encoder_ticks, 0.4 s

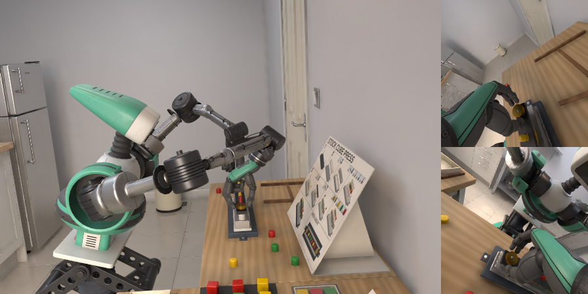R joints 127 26 -101 75 139 -115 -122, 484 -109 99, 0 -1 -100, -100 4 0, 32, tips 14 23 124, 24 70 125, 6 71 126, -10 40 66, -21 39 60. L joints 150 23 -121 99 116 -111 159, 480 147 101, 0 0 -100, 16 -99 0, 33, tips 15 -23 125, 23 -70 126, 7 -71 126, -10 -40 66, -21 -39 60. Torso joints 132. Base. Camera 468 -1352 544, -3 98 -21, 100 1 -7
3493,2342,898,2905,3629,735,665,32,14,23,124,24,70,125,6,71,126,-10,40,66,-21,39,60,3751,2306,675,3171,3365,783,3853,33,15,-23,125,23,-70,126,7,-71,126,-10,-40,66,-21,-39,60,132,0,0,2048

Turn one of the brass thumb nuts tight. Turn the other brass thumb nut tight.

3492,2345,898,2906,3632,740,674,22,15,28,124,24,65,125,6,65,125,-10,40,66,-21,39,60,3749,2308,675,3176,3358,788,3844,22,15,-29,125,23,-65,126,7,-65,126,-10,-40,65,-21,-39,60,132,0,0,2048
